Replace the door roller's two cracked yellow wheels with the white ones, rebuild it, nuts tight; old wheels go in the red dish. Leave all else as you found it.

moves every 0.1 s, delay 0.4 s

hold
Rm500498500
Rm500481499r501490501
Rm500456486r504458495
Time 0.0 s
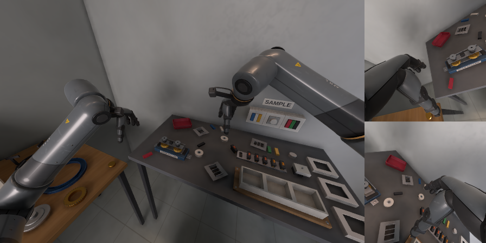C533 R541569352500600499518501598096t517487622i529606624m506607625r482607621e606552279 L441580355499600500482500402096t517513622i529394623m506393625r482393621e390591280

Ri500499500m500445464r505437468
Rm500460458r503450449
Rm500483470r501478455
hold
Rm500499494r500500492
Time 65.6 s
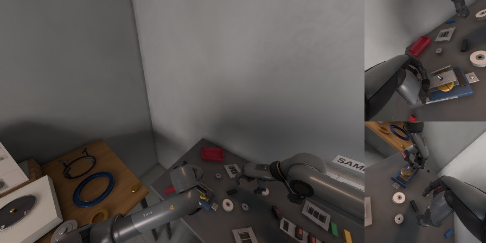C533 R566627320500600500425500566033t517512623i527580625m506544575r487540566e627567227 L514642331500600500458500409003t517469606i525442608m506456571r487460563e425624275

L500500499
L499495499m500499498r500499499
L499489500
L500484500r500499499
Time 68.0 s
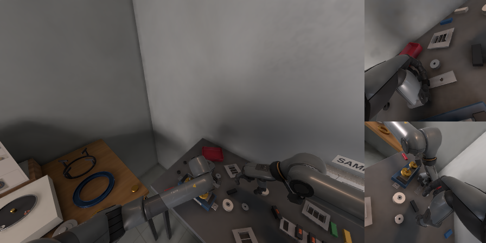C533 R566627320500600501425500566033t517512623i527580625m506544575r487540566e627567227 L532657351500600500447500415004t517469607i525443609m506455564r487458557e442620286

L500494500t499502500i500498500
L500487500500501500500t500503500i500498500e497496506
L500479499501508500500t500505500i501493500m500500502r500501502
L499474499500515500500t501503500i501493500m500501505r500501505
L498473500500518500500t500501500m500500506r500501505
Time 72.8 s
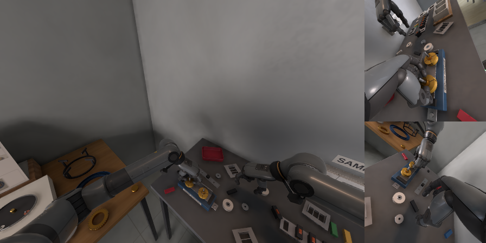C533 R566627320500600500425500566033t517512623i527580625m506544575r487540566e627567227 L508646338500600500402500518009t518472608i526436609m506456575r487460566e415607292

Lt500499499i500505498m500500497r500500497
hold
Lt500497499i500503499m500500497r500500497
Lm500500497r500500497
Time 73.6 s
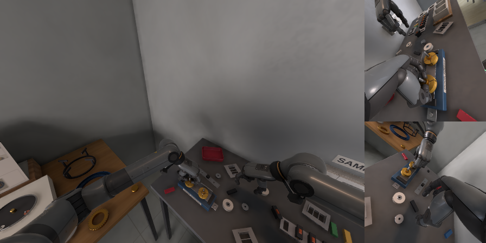C533 R566627320500600500425500566033t517512623i527580625m506544575r487540566e627567227 L508646338500600500402500518004t518470607i525441608m506456572r487460563e415607292

L499487500
R494500502 L499481500
R484500504 L500478500
R472501508 L494476498500498500500
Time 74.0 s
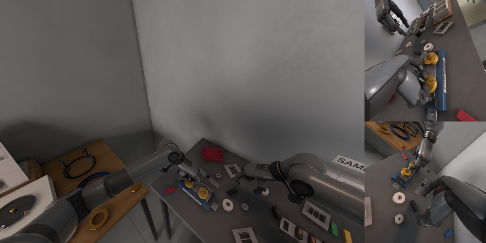C533 R566627320500600500425500566033t517512623i527580625m506544575r487540566e627567227 L508646338500600500402500518004t517469606i525442609m506456568r487460560e415607292

R460502512 L484474495500493500500
R452502514 L471477490499489500500
R449501514 L458484485499487500500
R448501514 L452490482500485500500
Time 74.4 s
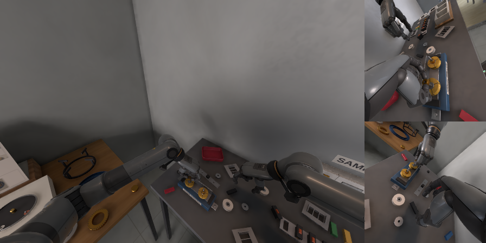C533 R563627321500600500425500566033t517512623i527580625m506544575r487540566e626570229 L508638338500600500402500518004t517469607i525442609m506456566r487459558e414605294

R448502514 L451494482500485500500
R449503515 L457496484499488500500
R450504515 L468498488499492500500
R452509514 L480499493
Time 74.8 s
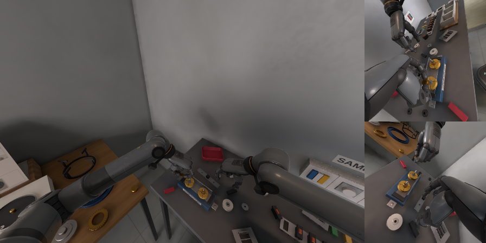C533 R541628327500600500425500566033t517512623i527580625m506544575r487540566e618587248 L493629333500600500400500501004t517469607i525442609m506456566r487459558e398602282

R458517513 L492500497500499501500
R471523509
R488525504
R499520500
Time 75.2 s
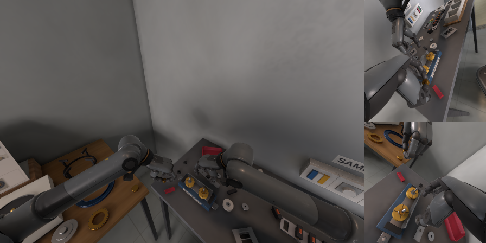C533 R521629333501600500425501566033t517512623i527580625m506544575r487540566e609594261 L478627327501600500401501486004t517469607i525442609m506456566r487459558e388598270

R501509499
L500500500
R500500500
hold
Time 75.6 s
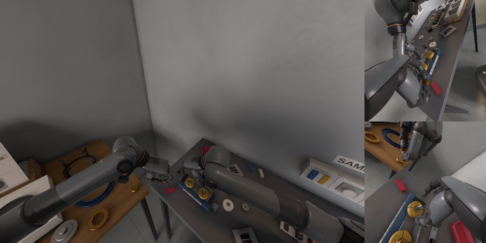C533 R508639337501600500425501566033t517512623i527580625m506544575r487540566e598601267 L476627326500600500401500485004t517469607i525442609m506456566r487459558e387597267

hold
R501505500
R501511500
R500511500
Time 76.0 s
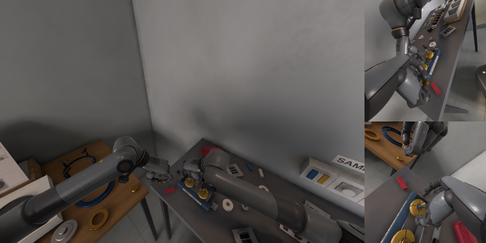C533 R508640337501600500425500566033t517512623i527580625m506544575r487540566e598601267 L476627326500600500401500485004t517469607i525442609m506456566r487459558e386597268

R500508500
hold
R500501499
hold
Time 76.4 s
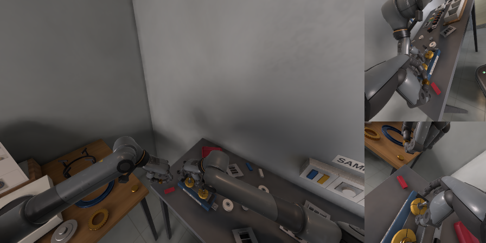C533 R509643337500600501425500566033t517512623i527580625m506544575r487540566e598602267 L476627326500600500401500485004t517469607i525442609m506456566r487459558e386597268

R500500500
Rt500503500i500497500
Rt500505500i500495500
R500501500
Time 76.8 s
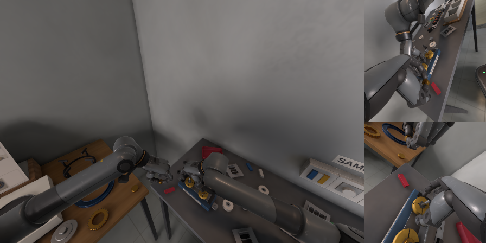C533 R509645337500600501425500566033t517512623i527580625m506544575r487540566e598602266 L476627326500600500401500485004t517469607i525442609m506456566r487459558e386597267

Rt500504500i500495500
Rt500503500i500495500
Rt500503500i500495500
Rt500502500i500498500
Rt501506499i500495499m500500498r500500498
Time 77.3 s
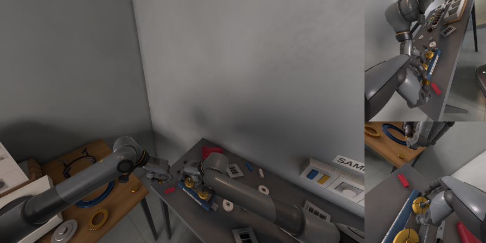C533 R509645337500600501425500566027t517516623i526576625m506544575r487540566e598603266 L476627326500600500401500485004t517469607i525442609m506456566r487459558e386597267

R500498500t501511498i499491498m500500497r500500497
R500492500m500500497
R500486500t501511499i499489498m500500497r500500497
R500482500m500500497r500500497
R500480500m500500497r500500497
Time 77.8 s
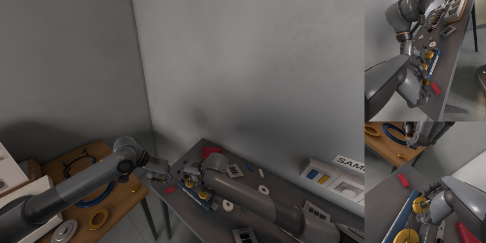C533 R508645337500600501425500566023t517518623i526573625m506544573r487540565e598603266 L476627326500600500401500485004t517469607i525442609m506456566r487459558e386597267

R500478500m500500497r500500497
R501480502500501500500
R508483512500503500500m500500497r500501497
R517486525500506500500
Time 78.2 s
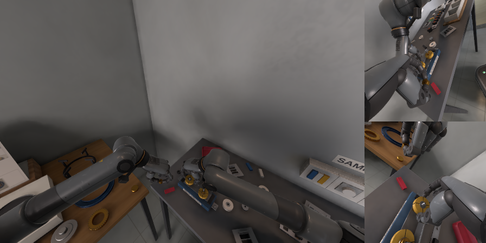C533 R508639337500600501425500566023t516519624i526573625m506544570r487541561e598601267 L476627326500600500401500485004t517469607i525442609m506456566r487459558e386597268

R523492536499509500500m500500497
R527496543500510500500t502511498m500501498r500501499
R529499546500510500500
R528499545500510500500
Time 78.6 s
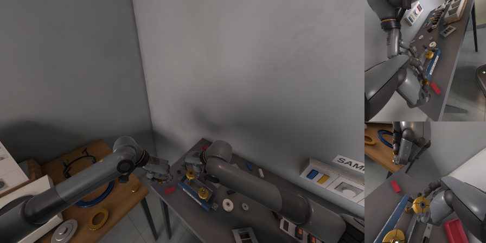C533 R512630342501600501428500570023t516519624i526573625m506544566r487541558e599597270 L476627326500600500401500485004t517469607i525442609m506456566r487459558e387597268

R528500544501510500500e493490513
R528500545501510500500
R528503545501510500500
R527508543501510500500
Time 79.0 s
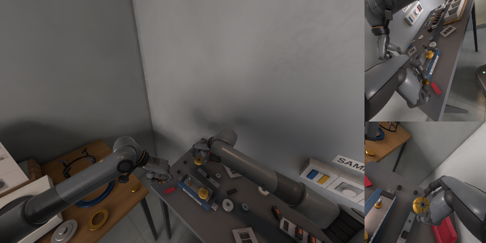C533 R524629361501600499440501580023t516519623i526573625m506545564r486542557e597593275 L476627326500600500401500485004t517469607i525442609m506456566r487459558e386597267

R524520537501510500500
R519529530501509500500
R511531518501507500500
R504525507
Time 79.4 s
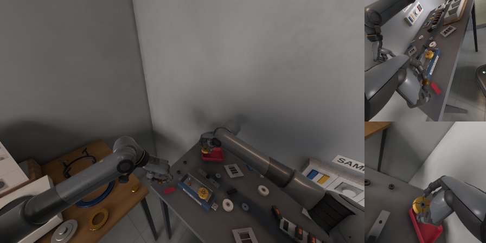C533 R535630379500600500451500587023t516519623i526573625m506545564r486542557e593590280 L476627326500600500401500485004t517469607i525442609m506456566r487459558e386597267

R501516500501501499500
hold
hold
hold
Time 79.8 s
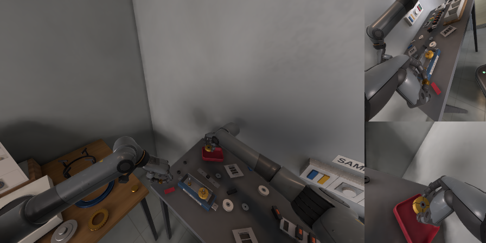C533 R542643390500600500461500592023t516519623i526573625m506545564r486542557e585592284 L476627326500600500401500485004t517469607i525442609m506456566r487459558e386597267

R500501500
R500502500
R501504500
R501505500
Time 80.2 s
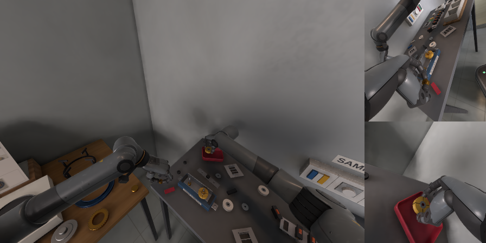C533 R542644390501600501461500592023t516519623i526573625m506545564r486542557e585592284 L476627326500600500401500485004t517469607i525442609m506456566r487459558e386597268

R501506500
R500506500
R500506500
R500505500t503511499m500500499r500501500
